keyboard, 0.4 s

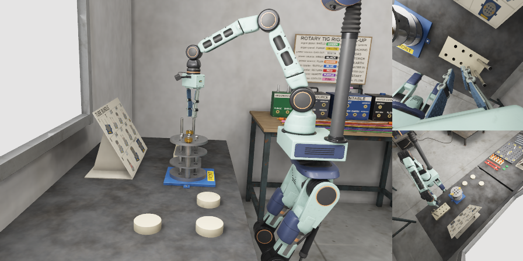R -9 291 1592, -1 100 -1, -69 0 72, 22. Base. Camera 1360, 1 23 97, 100 -4 0

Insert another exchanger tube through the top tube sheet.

> d8 f4 w62
